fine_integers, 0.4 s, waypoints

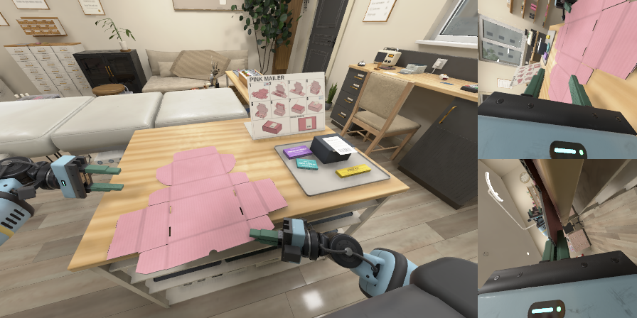R 387 -107 22, 43 89 -11, -25 0 -97, 3. L 594 245 117, -9 -97 -24, -12 25 -96, 48. Base. Head -14 41. Camera 210 -20 458, 74 -18 -65, -24 -97 0
38732,-10732,2205,-15904,5639,-1682,260,59430,24507,11652,624,-23670,18315,4802,0,0,0,-2445,7078

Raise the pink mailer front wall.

41051,-11868,4556,-16517,8401,2844,48,59439,24467,11703,625,-23670,18313,4802,-3,10,1,-2423,7071
